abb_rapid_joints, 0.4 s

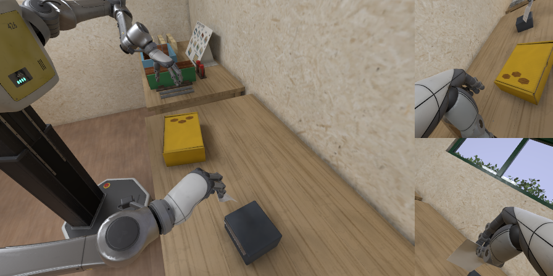R joints 30 62 -47 77 -7 24 71, 730 -357 191, 50 41 -77, 59 49 64, 0, tips 17 43 133, 25 54 135, 6 56 135, -11 51 131. L joints 55 81 -80 138 33 -51 68, 526 246 208, 0 0 -100, -92 39 0, 104, tips 9 10 133, 25 -113 135, 7 -112 135, -11 -113 132. Torso joints 824. Base. Camera 737 -632 614, -3 74 -67, 100 -1 -6
T_ROB_R: MoveAbsJ [29.7,62.0,-46.6,76.7,-7.4,23.8,71.0], vmax, fine, tool0;
T_ROB_R: g_MoveTo 0.0;
T_ROB_R: Set_thumb [17.4,43.0,132.8];
T_ROB_R: Set_index [24.7,54.1,134.7];
T_ROB_R: Set_middle [6.4,56.3,134.5];
T_ROB_R: Set_ring [-11.5,50.8,130.6];
T_ROB_L: MoveAbsJ [55.4,81.3,-79.5,138.1,33.1,-50.7,68.2], vmax, fine, tool0;
T_ROB_L: g_MoveTo 103.7;
T_ROB_L: Set_thumb [8.7,10.3,133.0];
T_ROB_L: Set_index [24.9,-112.5,134.8];
T_ROB_L: Set_middle [6.7,-112.3,135.5];
T_ROB_L: Set_ring [-11.1,-113.0,131.8];
Set_torso [823.7];
Set_base [0.0,0.0,0.0];

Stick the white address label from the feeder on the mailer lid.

T_ROB_R: MoveAbsJ [34.8,60.9,-53.7,80.0,-10.4,31.4,71.8], vmax, fine, tool0;
T_ROB_R: Set_thumb [15.4,54.0,128.8];
T_ROB_R: Set_index [22.8,45.4,130.9];
T_ROB_R: Set_middle [6.0,52.4,132.2];
T_ROB_R: Set_ring [-11.5,49.3,130.6];
T_ROB_L: MoveAbsJ [55.3,81.3,-79.5,138.2,33.0,-50.8,68.3], vmax, fine, tool0;
T_ROB_L: Set_thumb [8.3,10.4,133.5];
T_ROB_L: Set_index [24.8,-113.2,135.0];
T_ROB_L: Set_middle [6.7,-112.4,135.5];
T_ROB_L: Set_ring [-11.0,-112.3,131.8];
Set_base [0.1,-0.1,0.0];
